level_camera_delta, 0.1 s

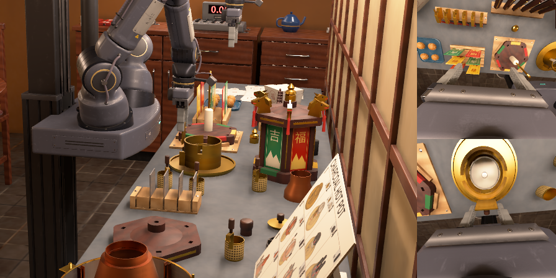R -62 522 1910, -1 100 -1, -14 -1 -99, 49. L 100 321 2342, 0 100 0, -13 0 -99, 110. Base. Camera 651, 1 28 96, 100 -4 0

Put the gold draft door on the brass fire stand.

R499511500500500500494 L500500500
